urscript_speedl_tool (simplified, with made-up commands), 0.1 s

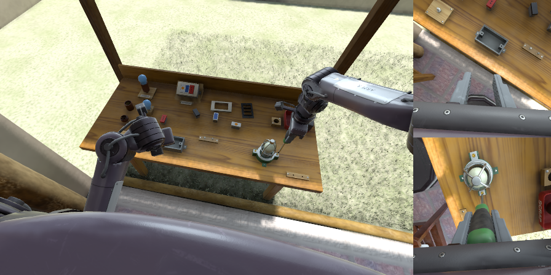R 332 651 418, 0 100 0, 32 0 95, 29. L -166 567 334, -12 91 40, 96 0 29, 34. Base. Head 11 57. Camera 841, 0 84 54, 100 0 0

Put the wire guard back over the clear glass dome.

right: speedl(in_tool([0.000, 0.001, 0.041, 0.00, 0.00, 0.00]), a=5)
right: rq_move(255)
left: speedl(in_tool([0.000, 0.000, 0.000, 0.00, 0.00, 0.00]), a=5)
left: rq_move(176)
set_base([0.000, 0.000, 0.00])
set_head([0.00, 0.00])
